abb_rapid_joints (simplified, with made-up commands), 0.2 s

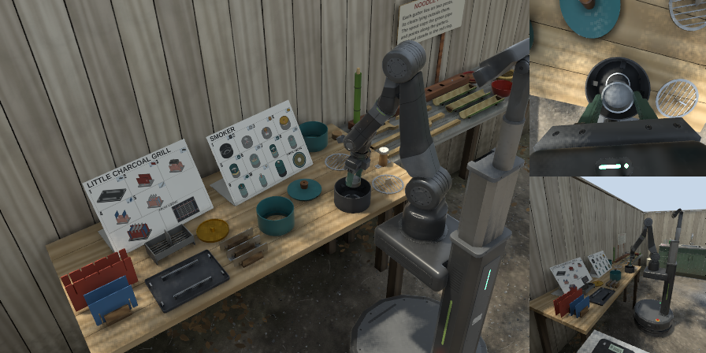R joints -19 23 124 0 25 2, 374 38 117, 13 4 -99, 30 -95 0, 57. Torso joints 471. Base. Camera -793 1118 1331, 69 -41 -60, -55 -83 -8
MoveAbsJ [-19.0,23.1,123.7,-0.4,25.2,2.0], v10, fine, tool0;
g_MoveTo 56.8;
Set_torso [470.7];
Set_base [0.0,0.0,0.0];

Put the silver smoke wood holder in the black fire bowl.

MoveAbsJ [-19.3,26.9,124.6,-0.6,20.4,2.5], v150, fine, tool0;
g_MoveTo 47.1;
Set_base [-0.1,0.0,0.0];
